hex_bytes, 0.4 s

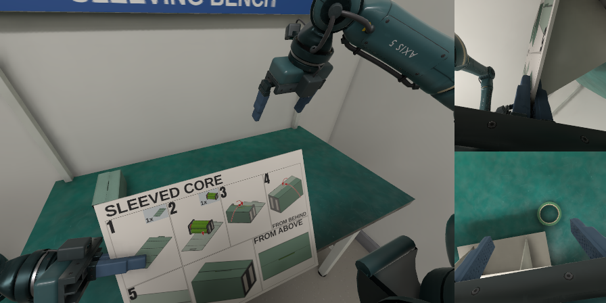R 121 172 403, -15 92 35, 92 0 39, 109. L -159 350 153, 95 20 24, -31 50 81, 3. Base. Head -22 36. Camera 1273, 0 59 81, 100 0 0

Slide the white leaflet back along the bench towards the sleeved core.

8008008008008008000208328CD516800800800FFF800800800800800
